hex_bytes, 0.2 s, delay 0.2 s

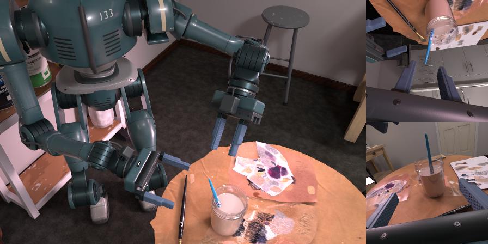R -6 646 468, 94 14 -31, -32 1 -95, 110. L 98 525 482, -29 72 -63, 75 -24 -62, 40. Camera 746, 1 68 73, 100 -1 0

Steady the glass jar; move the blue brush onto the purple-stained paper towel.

7F47FB8148008008000007FE802818815813806A3F
